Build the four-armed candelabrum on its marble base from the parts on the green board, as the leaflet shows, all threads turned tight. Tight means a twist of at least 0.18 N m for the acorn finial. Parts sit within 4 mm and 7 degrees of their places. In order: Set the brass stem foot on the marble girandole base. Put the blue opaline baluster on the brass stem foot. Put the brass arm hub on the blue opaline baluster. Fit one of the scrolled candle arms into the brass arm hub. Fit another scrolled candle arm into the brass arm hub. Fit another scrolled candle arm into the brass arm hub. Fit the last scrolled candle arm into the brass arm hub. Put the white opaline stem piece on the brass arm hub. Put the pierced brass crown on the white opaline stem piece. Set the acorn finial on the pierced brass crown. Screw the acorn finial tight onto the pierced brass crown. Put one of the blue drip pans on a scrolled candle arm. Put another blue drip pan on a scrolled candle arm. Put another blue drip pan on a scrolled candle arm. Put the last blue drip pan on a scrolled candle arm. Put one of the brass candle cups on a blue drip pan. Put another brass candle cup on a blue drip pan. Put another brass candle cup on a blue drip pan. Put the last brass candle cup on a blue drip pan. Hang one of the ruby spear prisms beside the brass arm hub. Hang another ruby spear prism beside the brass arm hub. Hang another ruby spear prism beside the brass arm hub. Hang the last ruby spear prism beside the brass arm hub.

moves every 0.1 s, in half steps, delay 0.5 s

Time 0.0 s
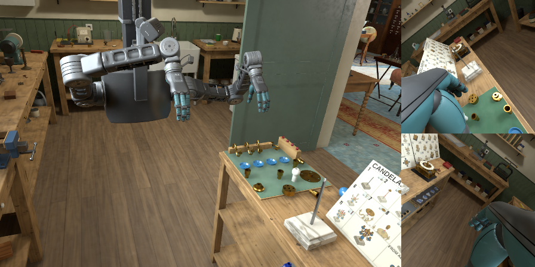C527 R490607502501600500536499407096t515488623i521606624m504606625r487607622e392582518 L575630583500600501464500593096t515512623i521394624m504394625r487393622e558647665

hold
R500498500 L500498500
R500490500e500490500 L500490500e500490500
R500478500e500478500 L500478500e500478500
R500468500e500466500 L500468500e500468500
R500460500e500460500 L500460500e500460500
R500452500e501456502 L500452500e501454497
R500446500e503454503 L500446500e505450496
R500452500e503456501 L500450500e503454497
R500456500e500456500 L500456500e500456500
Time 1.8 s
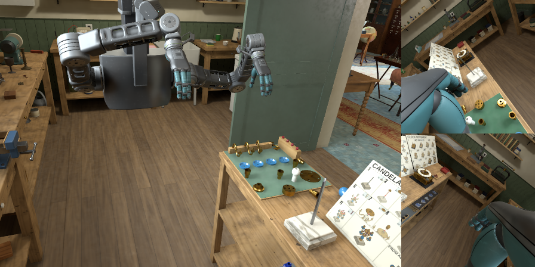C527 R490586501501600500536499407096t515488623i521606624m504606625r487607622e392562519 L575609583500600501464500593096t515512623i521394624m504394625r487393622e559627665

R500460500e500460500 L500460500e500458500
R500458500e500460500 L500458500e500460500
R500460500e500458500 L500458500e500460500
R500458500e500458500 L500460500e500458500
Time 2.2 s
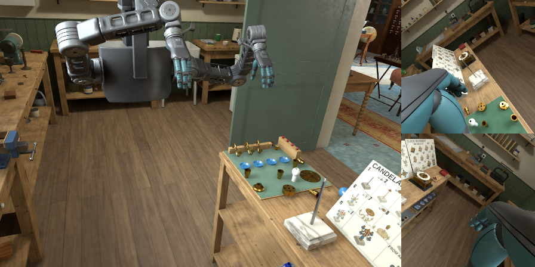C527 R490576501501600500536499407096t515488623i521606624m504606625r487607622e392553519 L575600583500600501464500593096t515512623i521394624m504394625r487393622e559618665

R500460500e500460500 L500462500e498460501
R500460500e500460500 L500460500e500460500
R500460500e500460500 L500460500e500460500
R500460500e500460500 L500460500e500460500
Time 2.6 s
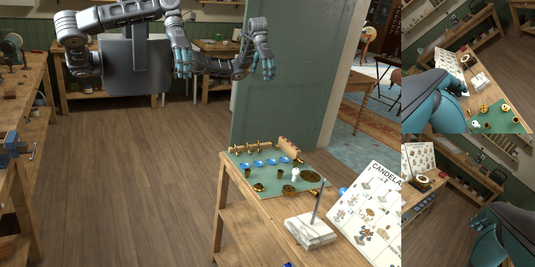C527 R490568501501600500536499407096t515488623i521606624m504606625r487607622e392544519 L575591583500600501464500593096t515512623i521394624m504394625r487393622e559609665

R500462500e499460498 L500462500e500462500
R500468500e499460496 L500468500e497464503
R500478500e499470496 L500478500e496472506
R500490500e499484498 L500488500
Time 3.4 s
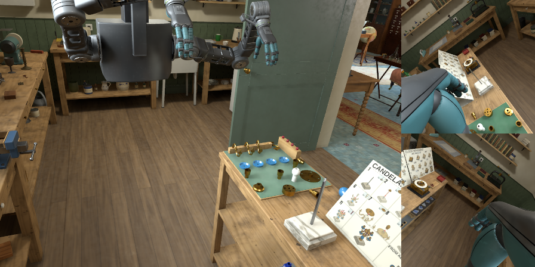C527 R490551501501600500536499407096t515488623i521606624m504606625r487607622e392527518 L575575583500600501464500593096t515512623i521394624m504394625r487393622e559592665

hold
B500500503
B500500506
B500500511
B501500515
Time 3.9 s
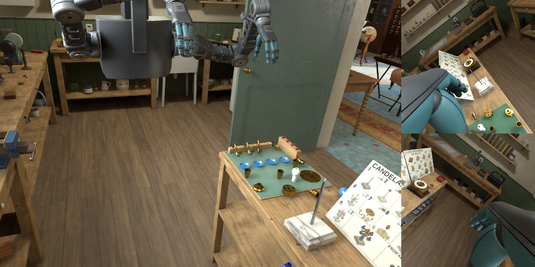C527 R490550501501600500536499407096t515488623i521606624m504606625r487607622e392525518 L575573583501600501464500593096t515512623i521394624m504394625r487393622e558591665

B501500520
B501500523
B501500527
B502500531
B502500536
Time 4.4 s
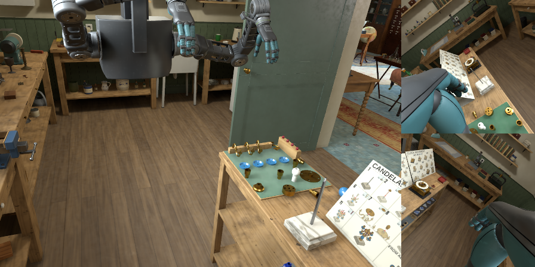C527 R492550502501600500537499407096t515488623i521606624m504606625r487607622e393525518 L575573585500600501463500593096t515512623i521394624m504394625r487393622e558590667

B502499540
B503499543
B503500547
B504500551
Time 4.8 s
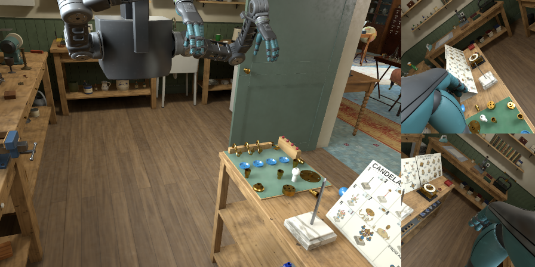C527 R499550507501600500543499410096t515488623i521606624m504606625r487607622e400525515 L577573594500600501457500590096t515512623i521394624m504394625r487393622e554591675

B504499554
B505498557
B506498561
B507497564
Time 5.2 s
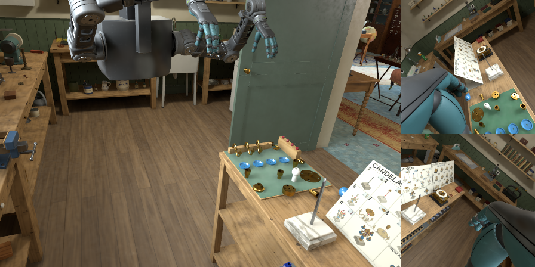C527 R511550514501600500553500415096t515488623i521606624m504606625r487607622e411525512 L578574610500600501447500585096t515512623i521394624m504394625r487393622e546591688

B508496567
B508496570
B509496573
B509494575
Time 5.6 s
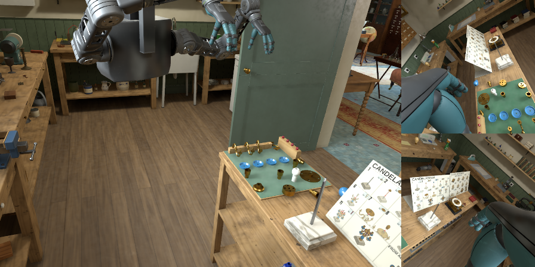C527 R526550526501600500565500424096t515488623i521606624m504606625r487607622e428525509 L577573632500600501435500576096t515512623i521394624m504394625r487393622e534591704

B510493577
B510492579
B511490582
B511489584
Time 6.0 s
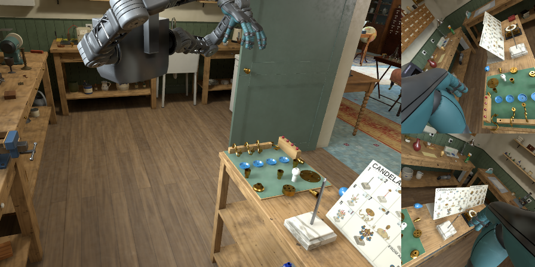C527 R541550543501600500579500438096t515488623i521606624m504606625r487607622e448525507 L572573657500600501421500562096t515512623i521394624m504394625r487393622e515591719

B511488585
B510487586
B510486588
B509485590
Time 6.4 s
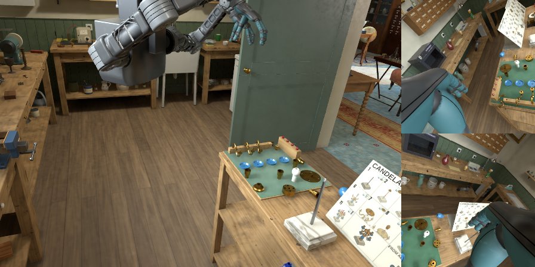C527 R555550565501600500590499457096t515488623i521606624m504606625r487607622e472525509 L559573682500600501410500543096t515512623i521394624m504394625r487393622e490591731

B508483591
B508482591
B507481591
B505481592
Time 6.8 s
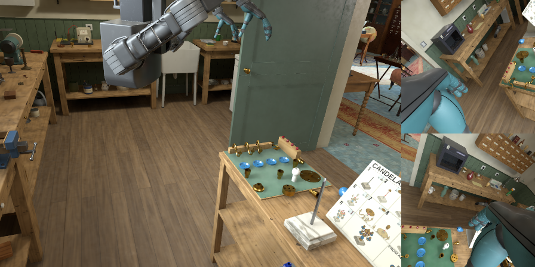C527 R562550590501600501598500480096t515488623i521606624m504606625r487607622e496525516 L538573705500600501402500519096t515512623i521394624m504394625r487393622e459591735

B504481592
B503481592
B502480592
B500480592
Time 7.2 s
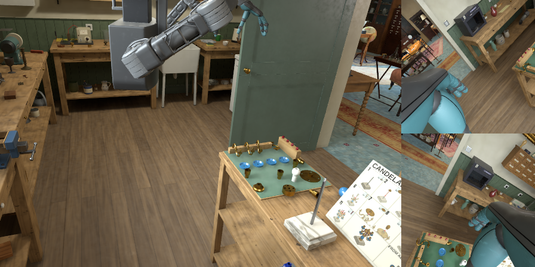C527 R562550616500600501600500507096t515488623i521606624m504606625r487607622e517525527 L509573721500600501400500493096t515512623i521394624m504394625r487393622e425591729

B499481591
B498482590
B497483589
B495484588
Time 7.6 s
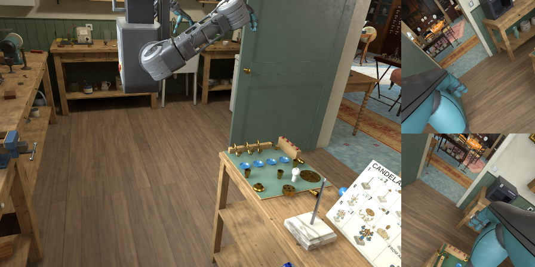C527 R553550641500600501595500533096t515488623i521606624m504606625r487607622e533525543 L475573727500600501406500467096t515512623i521394624m504394625r487393622e392591714

B495484586
B495485584
B494487583
B493489581
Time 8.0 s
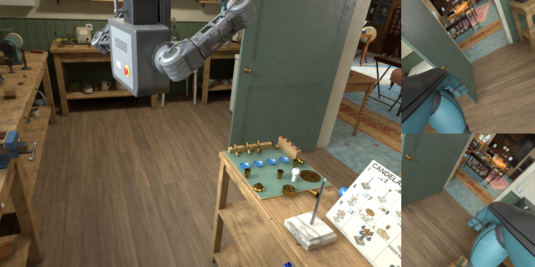C527 R537550661500600501583500556096t515488623i521606624m504606625r487607622e543525561 L438573724500600500417500444096t515512623i521394624m504394625r487393622e361591689

B493490579
B493491577
B494492575
B494493572
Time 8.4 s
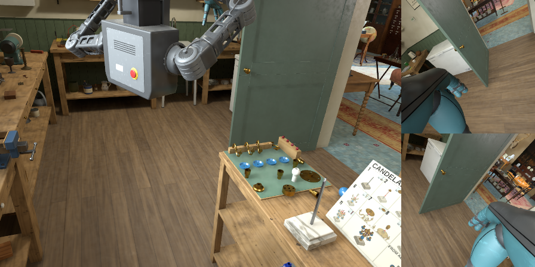C527 R515550675500600501566500575096t515488623i521606624m504606625r487607622e545525580 L403573712500600500434500425096t515512623i521394624m504394625r487393622e338591659

B494494569
B494495566
B495496563
B495496560
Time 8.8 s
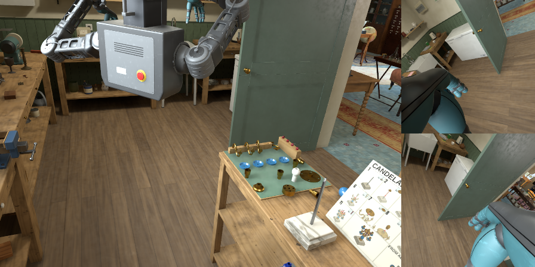C527 R489550683500600501547500588096t515488623i521606624m504606625r487607622e541525598 L373573694499600500453500412096t515512623i521394624m504394625r487393622e321591627

B496497557
B496498553
B497499549
B497499546
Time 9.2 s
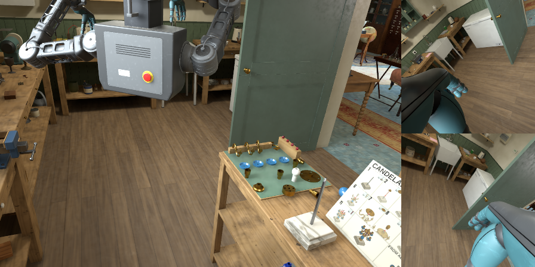C527 R465550686500600501528500596096t515488623i521606624m504606625r487607622e533525613 L349573673499600500472500404096t515512623i521394624m504394625r487393622e312591597

B498499542
B498499538
B499499534
B499499531
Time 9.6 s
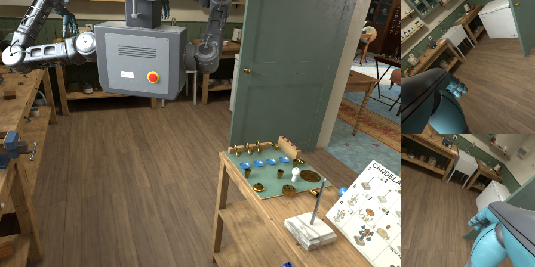C527 R445550686499600501512500599096t515488623i521606624m504606625r487607622e524525625 L332573653499600500488500401096t515512623i521394624m504394625r487393622e308591572

B499500527
B499500522
B499500518
B500500514
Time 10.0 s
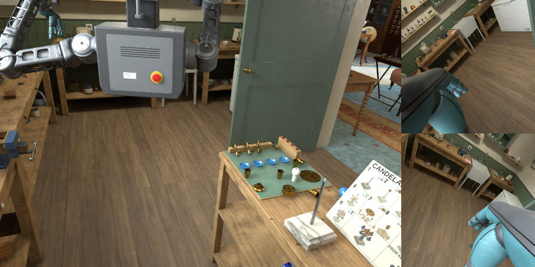C527 R429550683499600501500499600096t515488623i521606624m504606625r487607622e515525633 L322573637499600500500500400096t515512623i521394624m504394625r487393622e308591554

B500500510
B500500505
hold
hold
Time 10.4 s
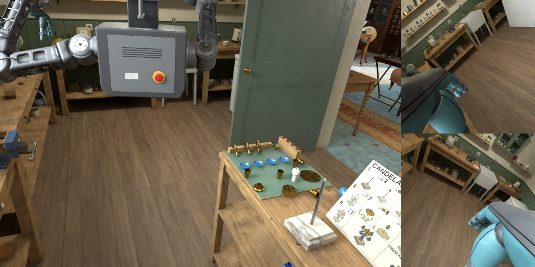C527 R419550681499600500492500600096t515488623i521606624m504606625r487607622e509525638 L316573626499600500508500400096t515512623i521394624m504394625r487393622e308591542

hold
hold
R497504499499500503500
R492510495494500507500
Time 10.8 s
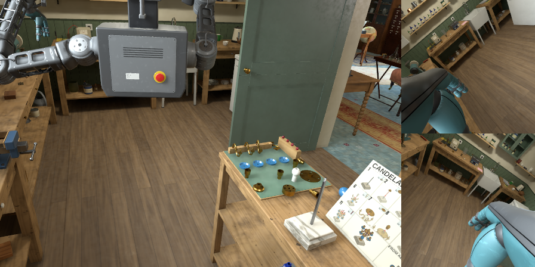C527 R415550680499600500489499599096t515488623i521606624m504606625r487607622e507525639 L314573622499600500512500401096t515512623i521394624m504394625r487393622e309590538

R486516491490500513500
R480522488487500516500
R475528484483502522500
R468534478477502528500
R463536471470504533500
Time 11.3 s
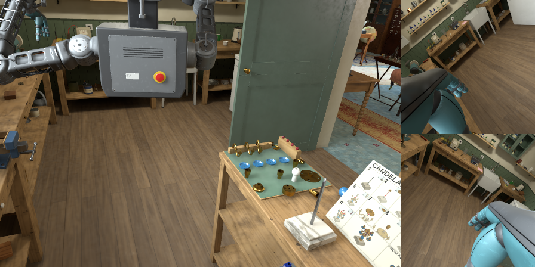C527 R415550680499600500489500599096t515488623i521606624m504606625r487607622e507526639 L314573622499600499511500401096t515512623i521394624m504394625r487393622e309590538

R460536464464506535500e514540520
R458534458460508539500e517544521
R458528454452510542500e522554524
R460522451445514545500e523566525
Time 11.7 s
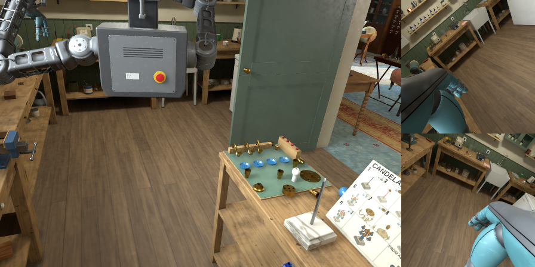C527 R411555677487599491489508599096t515488623i521606624m504606625r487607622e508529642 L314573622499600499511500401096t515512623i521394624m504394625r487393622e309590538

R461514451438516546500e524570523
R468506450432518546500e525576520
R473496453423518545500e530582516
R482486460417518545500e528584512
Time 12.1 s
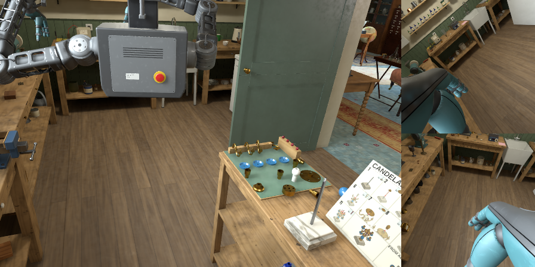C527 R402562669463587469488529595096t515488623i521606624m504606625r487607622e511538647 L314573622499600499511500401096t515512623i521394624m504394625r487393622e309590538

R491478471413518542500
R500472485409518542500
R511470500405520542500e535600495
R521472520399520539500e536598488
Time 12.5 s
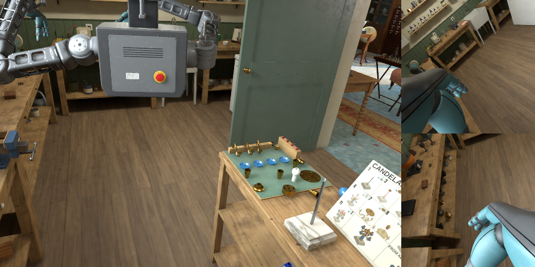C527 R393563658435551444483562576096t515488623i521606624m504606625r487607622e515552651 L314573622499600500511500401096t515512623i521394624m504394625r487393622e309590538

R533478541397520538500e533600481
R543488561395520534500e537600473
R551502575393522533500e538594466
R558524587392522531500e537594458
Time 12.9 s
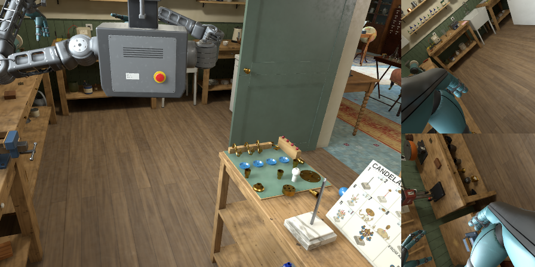C527 R390557651420490440466589531096t515488623i521606624m504606625r487607622e521570653 L314573622499600499512500401096t515512623i521394624m504394625r487393622e309590538

R566548597391522528500
R571572599390522526500
R575596593388524522500
R575620582390522520500
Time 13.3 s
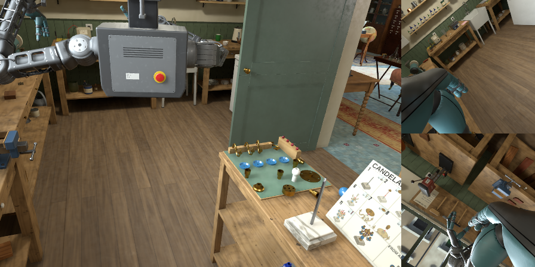C527 R396550660424438481443578473096t515488623i521606624m504606625r487607622e529590649 L314573622499600500511500401096t515512623i521394624m504394625r487393622e309590538

R577638566391522519500
R575654548393522516500
R573664527396522513500e538548427
R571668507399520511500e535544424
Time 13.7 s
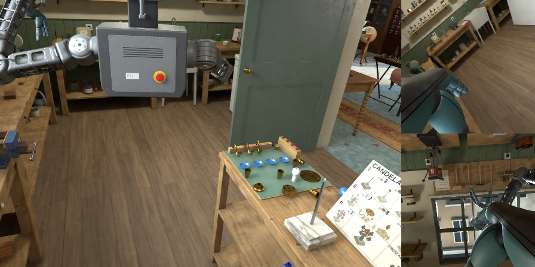C527 R410558682439435546425528440096t515488623i521606624m504606625r487607622e537609640 L314573622499600500511500401096t515512623i521394624m504394625r487393622e309590538

R567670480401518511500e535536424
R562664461405518509500e534526427
R559658443410518505500e533520429
R553646428413516504500e530514433
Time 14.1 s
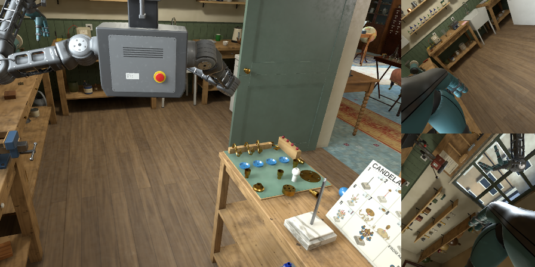C527 R427588699456484588416472453096t515488623i521606624m504606625r487607622e546622625 L314573622499600500511500401096t515512623i521394624m504394625r487393622e309590538

R550630414417514502500e529508437
R545614407423512500500e527504442
R541600402429510500500e524500446
R537586402433510498500e522496451
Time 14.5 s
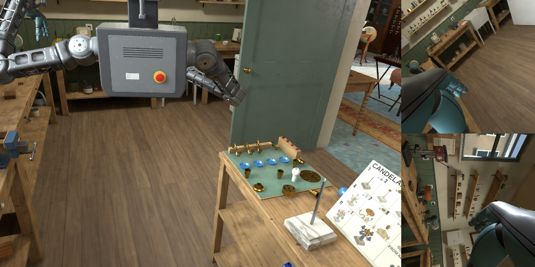C527 R441626696467546583416446496096t515488623i521606624m504606625r487607622e553629610 L314573622499600500511500401096t515512623i521394624m504394625r487393622e309590538

R532570401439508498500e520494458
R528558407445506498500e518494463
R525546415452506497500e515494466
R521534423457504495500e512492472
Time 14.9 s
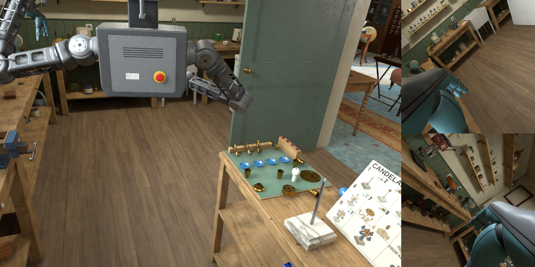C527 R452655678472584546418454535096t515488623i521606624m504606625r487607622e560631596 L314573622499600500511500401096t515512623i521394624m504394625r487393622e309591538

R519526433464504497500e512492476
R515518445471502496500e510494481
R511514457478502498500e508496486
R507508469484502498500e505496492
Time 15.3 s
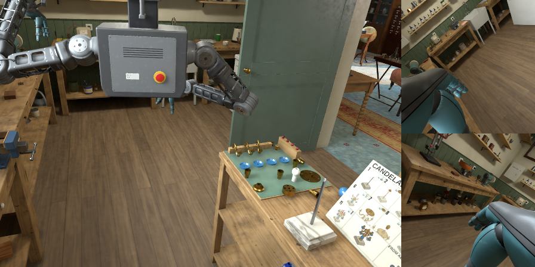C527 R459671656475597507421475556096t515488623i521606624m504606625r487607622e564630587 L314573622499600499511500401096t515512623i521394624m504394625r487393622e309591538

R506506483491500499500e504498494
R502502493496500500500
hold
hold
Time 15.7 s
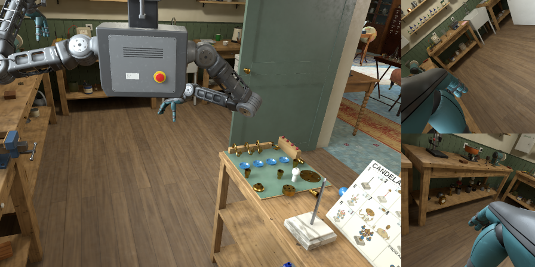C527 R464677640477596482422493563096t515488623i521606624m504606625r487607622e567629581 L314573622499600499511500401096t515512623i521394624m504394625r487393622e309590538

hold
R530498501500510506500
R565496501501520513500
R598498498499532513500
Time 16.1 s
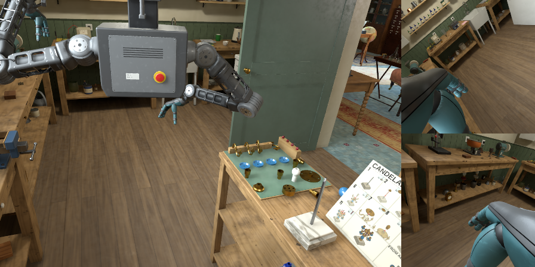C527 R465679636477594474423499563096t515488623i521606624m504606625r487607622e567628580 L314573622499600499511500401096t515512623i521394624m504394625r487393622e309590538

R609498498499540513500
R601498499499542509500
R588496500498536505500
R575496501498534501500
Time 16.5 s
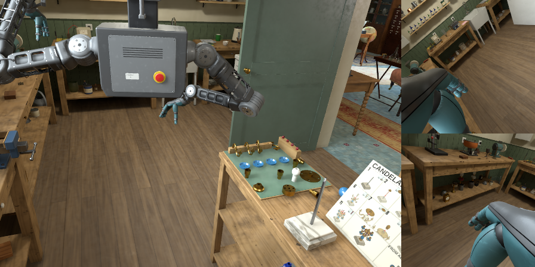C527 R468678636474593475426497567096t515488623i521606624m504606625r487607622e569627579 L313573622499600500512500401096t515512623i521394624m504394625r487393622e309590538

R580496501497536497500e498476417
R596496499496542491500e474504377
R598496498497542486500e455522367
R579498499496534484500e446536390
